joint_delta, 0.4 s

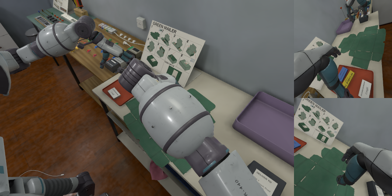R joints 92 40 -80 132 36 -93 83, 587 -24 238, 5 1 -100, 100 6 5, 61, tips 22 17 153, 30 98 155, 6 99 155. L joints 26 60 -2 126 72 -73 -8, 550 329 207, 0 1 -100, -74 67 1, 119, tips 22 31 142, 30 -146 143, 6 -146 144. Torso joints 487. Base. Camera 295 -381 778, 33 57 -75, 81 -58 -7

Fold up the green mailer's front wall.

R423607452534391602488486t500507500i500492500m500491500 L664390322409515435394500t500499500i500500500m500500500 B500500500
